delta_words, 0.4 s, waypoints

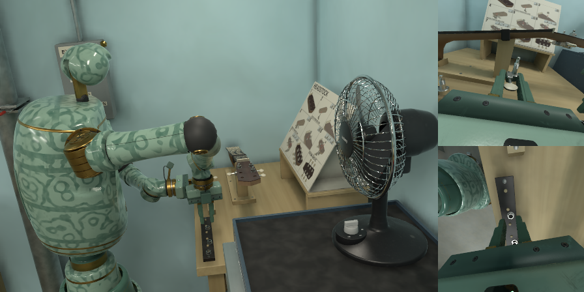R -101 684 1222, -1 100 -1, 98 1 20, 22. L -97 643 1416, 100 -1 8, 8 0 -100, 24. Base. Camera 735, -3 33 94, 100 9 0

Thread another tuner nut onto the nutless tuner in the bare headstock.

R down 22 away 3 tipaway 1 ccw 8 L up 1 tipaway 0 close 24
